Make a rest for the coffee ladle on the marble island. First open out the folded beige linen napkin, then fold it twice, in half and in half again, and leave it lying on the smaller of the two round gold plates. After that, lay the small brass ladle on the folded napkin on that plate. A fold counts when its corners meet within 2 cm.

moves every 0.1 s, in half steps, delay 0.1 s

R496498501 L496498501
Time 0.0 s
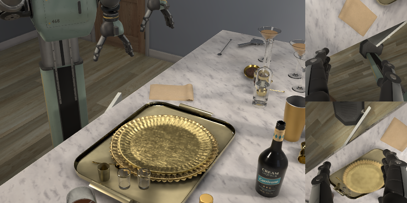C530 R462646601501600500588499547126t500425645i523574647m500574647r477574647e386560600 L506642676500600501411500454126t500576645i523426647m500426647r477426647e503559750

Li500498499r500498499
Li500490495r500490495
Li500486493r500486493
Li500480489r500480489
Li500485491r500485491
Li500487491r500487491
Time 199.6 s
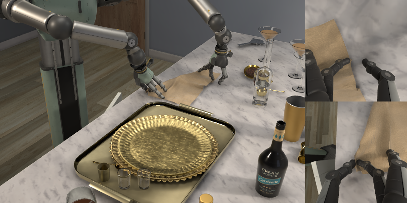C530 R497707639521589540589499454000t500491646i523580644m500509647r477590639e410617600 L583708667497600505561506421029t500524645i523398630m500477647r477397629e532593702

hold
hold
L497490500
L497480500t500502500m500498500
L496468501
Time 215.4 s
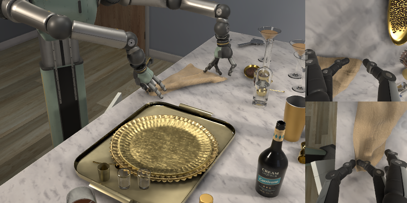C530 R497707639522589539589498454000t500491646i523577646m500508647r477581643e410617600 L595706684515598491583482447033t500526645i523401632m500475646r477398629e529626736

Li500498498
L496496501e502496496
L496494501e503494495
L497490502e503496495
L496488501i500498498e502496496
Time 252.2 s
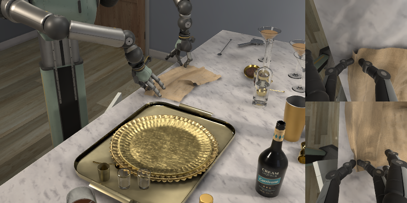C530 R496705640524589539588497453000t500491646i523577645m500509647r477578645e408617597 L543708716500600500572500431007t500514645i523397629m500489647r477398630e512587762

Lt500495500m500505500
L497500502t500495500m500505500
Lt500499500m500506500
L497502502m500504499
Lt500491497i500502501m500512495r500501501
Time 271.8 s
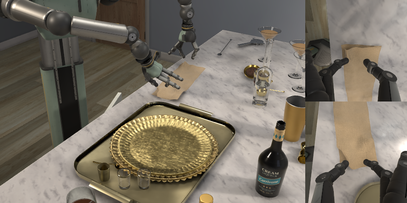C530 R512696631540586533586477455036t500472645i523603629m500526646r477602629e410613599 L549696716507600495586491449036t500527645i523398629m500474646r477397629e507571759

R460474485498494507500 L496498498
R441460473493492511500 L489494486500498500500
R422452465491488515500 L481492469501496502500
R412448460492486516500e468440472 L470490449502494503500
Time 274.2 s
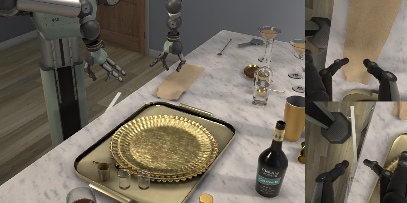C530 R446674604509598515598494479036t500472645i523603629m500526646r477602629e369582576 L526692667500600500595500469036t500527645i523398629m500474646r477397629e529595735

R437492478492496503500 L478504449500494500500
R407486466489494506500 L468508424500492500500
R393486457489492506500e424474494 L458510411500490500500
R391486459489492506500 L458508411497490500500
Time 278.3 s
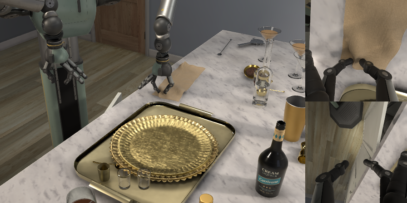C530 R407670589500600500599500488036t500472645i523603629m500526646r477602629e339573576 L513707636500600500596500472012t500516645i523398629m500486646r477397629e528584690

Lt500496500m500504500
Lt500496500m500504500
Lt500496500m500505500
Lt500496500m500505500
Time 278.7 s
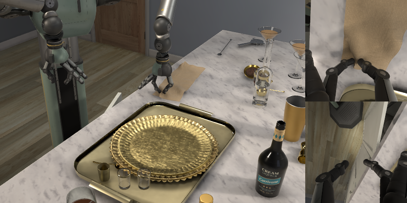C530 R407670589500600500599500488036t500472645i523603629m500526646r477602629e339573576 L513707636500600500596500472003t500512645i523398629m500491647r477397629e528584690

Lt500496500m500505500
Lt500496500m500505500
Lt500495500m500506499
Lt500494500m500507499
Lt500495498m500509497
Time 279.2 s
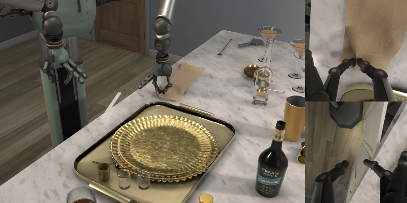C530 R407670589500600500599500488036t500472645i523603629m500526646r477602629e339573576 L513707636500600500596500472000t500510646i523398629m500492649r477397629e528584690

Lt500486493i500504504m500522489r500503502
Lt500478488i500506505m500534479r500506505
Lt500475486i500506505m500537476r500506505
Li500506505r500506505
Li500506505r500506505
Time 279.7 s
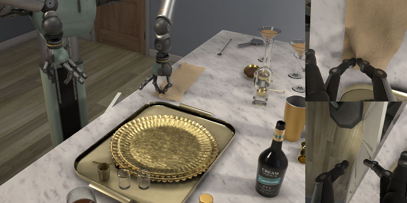C530 R407670589500600500599500488036t500472645i523603629m500526646r477602629e339573576 L513707636500600500596500472000t500509646i523403634m500493648r477403634e528584690

Li500507505r500507505
Lr500507504
Lr500504503
L497494502i500504502r500505503
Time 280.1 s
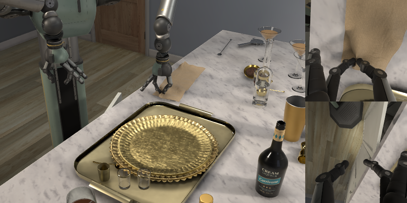C530 R407670589500600500599500488036t500472645i523603629m500526646r477602629e339573576 L513707636500600500596500472000t500509646i523411640m500493648r477411640e528584690

L495488504500502497500i500504503r500505503
L491484505i500505503r500502501e501498504
L484482505i500503502r500502501e502498506
L482486506i500500499r500502501e500496503
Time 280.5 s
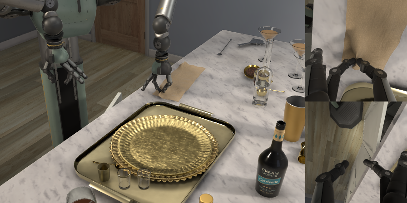C530 R407670589500600500599500488036t500472645i523603629m500526646r477602629e339572576 L512705636501600500596499471000t500509646i523415642m500493648r477415642e528583691

L484492505i500500499e499494498
L487496503i500501500r500502501
L491496502i500505502r500502501
Li500506503
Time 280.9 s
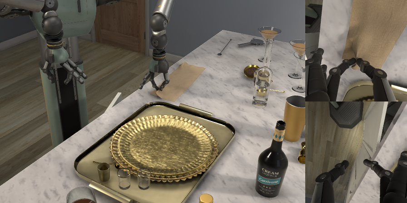C530 R407670589500600500599500488036t500472645i523603629m500526646r477602629e339573576 L509703637501600500596499471000t500509646i523416642m500493648r477417643e528583691

Lr500502501
hold
L500492500498502501500
L504482499498508501500i500501500
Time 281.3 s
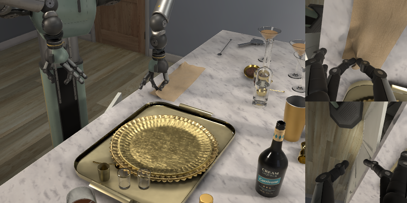C530 R407670589500600500599500488036t500472645i523603629m500526646r477602629e339573576 L509703637501600500596499471000t500509646i523422645m500493648r477419644e528582692

L509476498498512501500r500501500
L510474497500514500500
L508478497500512500500r500501500
L504486499r500502501
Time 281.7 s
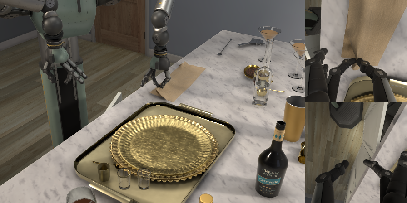C530 R407670589500600500599500488036t500472645i523603629m500526646r477602629e339573576 L511698636500600499593500462000t500509646i523423645m500493648r477420644e527580694

L501492502
L498496501
hold
hold
L497498500502500499500t500479488i500497499m500532479r500498499
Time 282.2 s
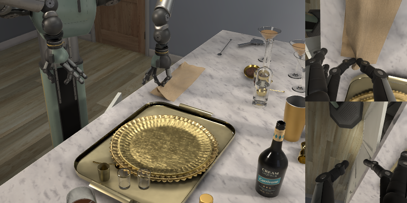C530 R407670589500600500599500488036t500472645i523603629m500526646r477602629e339573576 L511697636500600499592500461000t500509646i523423645m500493648r477422645e527579695

Lt500496495i500489495m500512491r500488494
Lt500515499i500480488m500487498r500484491
L497498502500498500500t500520499i500482488m500478499r500481487
L495496504t500523500i500487491m500475500r500486489
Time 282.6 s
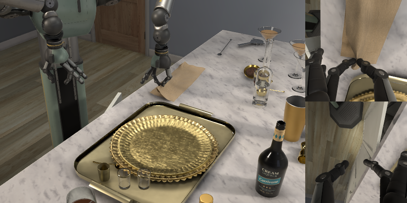C530 R407670589500600500599500488036t500472645i523603629m500526646r477602629e339573576 L511697636500600500592500461008t500515644i523409638m500489645r477409639e527579694

L495494504500500500500t500514500i500491493m500485500
L495490504t500507500m500494500r500495496
L495486504t500502500
L498484504
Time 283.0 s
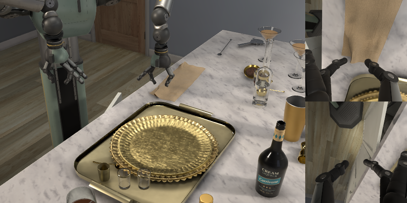C530 R407670589500600500599500488036t500472645i523603629m500526646r477602629e339573576 L511696637500600500592500462044t500532645i523397629m500470646r477397629e527578695

L500484503
hold
Lm500501500
hold
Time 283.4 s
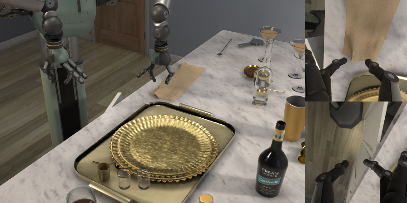C530 R407670589500600500599500488036t500472645i523603629m500526646r477602629e339573576 L511694637500600500592500462044t500532645i523397629m500470646r477397629e527578696

hold
L497498502500512500500
L496496501500526500500
L497496500500542500500
L497496500500554500500
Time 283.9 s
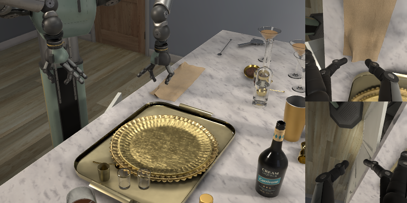C530 R407670589500600500599500488036t500472645i523603629m500526646r477602629e339573576 L511694637500600500586500450044t500532645i523397629m500470646r477397629e526577695

L496498498500562500500
L495500497502564499500
L496504498503564498500
L495504497504566499500e491496472
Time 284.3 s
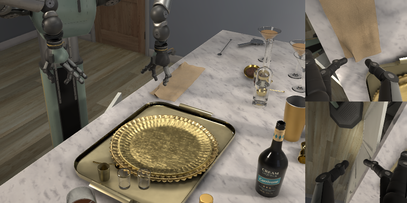C530 R407670589500600500599500488036t500472645i523603629m500526646r477602629e339573576 L511694636500600501555501416044t500532645i523397629m500470646r477397629e524574691

L493506498506566501500
L494506499504566499500
L496508498506566498500
L495508497507564499500e495510468
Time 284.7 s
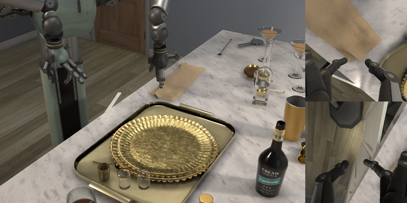C530 R407670589500600500599500488036t500472645i523603629m500526646r477602629e339573576 L510695636501600505514504401044t500532645i523397629m500470646r477397629e522573687

L493510495507562499500e498518468
L495512497507556499500e498516471
L494508499506544498500e500518477
L496504501504530499500e500514484
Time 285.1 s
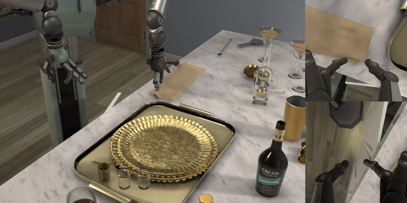C530 R407670589500600500599500488036t500472645i523603629m500526646r477602629e339572576 L509698635505599510464511407044t500532645i523397629m500470646r477397629e522576680

L496502501502514499500
L498500501
L498498501500500500500
hold
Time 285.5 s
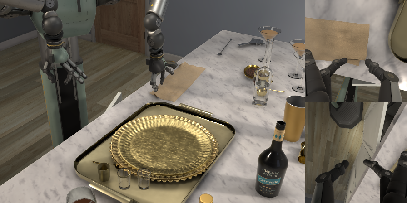C530 R407670589500600500599500488036t500472645i523603629m500526646r477602629e339572576 L509699634507599510455512411044t500532645i523397629m500470646r477397629e521576679

L498498501500498500500t500499500m500501500
R498498501 L501498502497488500500t500495500m500505500
L503498500496474501500t500492500m500508500
L504496499494458502500t500498500m500502500
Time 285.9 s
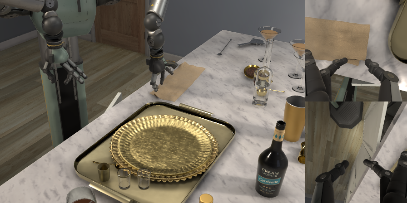C530 R407670589500600500599500488036t500472645i523603629m500526646r477602629e339572576 L509699634506599510461511409039t500529645i523397629m500473646r477397629e522577681

L506494498491444502500t500491498i500502502m500513497r500502502
L507494499488438501500t500498500i500501500m500501500r500501500
L507496499488436501500t500496501m500503501
L507498499491434502500t500496499m500505499
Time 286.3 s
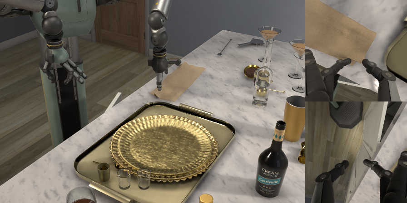C530 R407670589500600500599500488036t500472645i523603629m500526646r477602629e339572576 L511698634502600504502504400026t500524644i523399631m500480645r477399631e526579688

L508500497494432502500t500487496i500501500m500519493r500501500e513522520
L506504495496434501500t500499500i500496496m500499500r500496496e510524510
L505506496497434500500m500493503e504516499
L505508496500434500500m500490504e497496490
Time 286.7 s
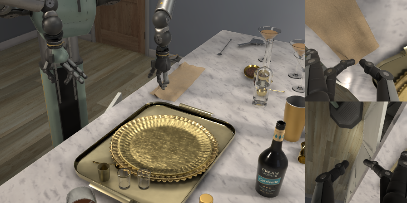C530 R407670589500600500599500488036t500472645i523603629m500526646r477602629e339573576 L513699633500600500550500413013t500518643i523403634m500487644r477403634e528583691

L503510498500436500500e496500485
L503514498500446500500
L502522499500458500500
L501528502500476500500
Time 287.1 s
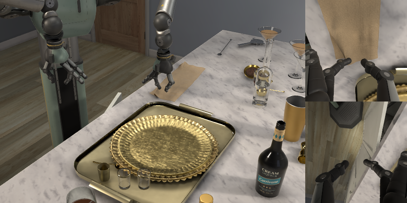C530 R407670589500600500599500488036t500472645i523603629m500526646r477602629e339573576 L514702632500600500582500443023t500521644i523402633m500481646r477402633e528585689

L498528501
L498518501
hold
hold
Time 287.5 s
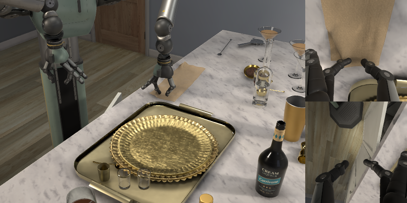C530 R407670589500600500599500488036t500472645i523603629m500526646r477602629e339573576 L514707632500600500586500449023t500521644i523402633m500481646r477402633e528587688

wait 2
Lt500499500m500501500
Lt500496500m500505500
hold
Lt500496500m500505500
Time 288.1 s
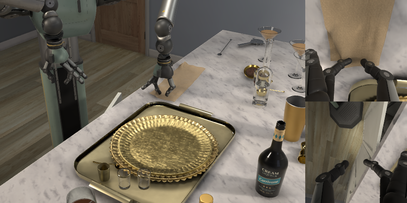C530 R407670589500600500599500488036t500472645i523603629m500526646r477602629e339573576 L514707632500600500586500449017t500519644i523402633m500484646r477402633e528587688

Lt500496500m500505500
Lt500496500m500505500
Lt500496500m500505500
Lt500496500m500505500
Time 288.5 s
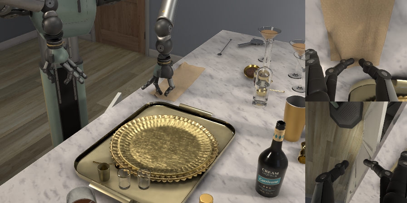C530 R407669589500600500599500488036t500472645i523603629m500526646r477602629e339573576 L514707632500600500586500449007t500514644i523402633m500489647r477402633e528587688

Lt500496500m500505500
Lt500496501m500505500
Lt500496501m500505500
Lt500496500m500502500
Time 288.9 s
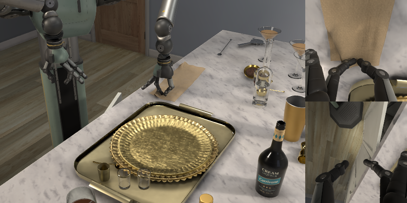C530 R407669589500600500599500488036t500472645i523603629m500526646r477602629e339573576 L514707632500600500586500449000t500510645i523402633m500494647r477402633e528587688

Lt500498499m500504498
Lt500491496i500497497m500514493r500497497
Lt500496498i500502502m500507497r500503502
Lr500502502
Lm500505498
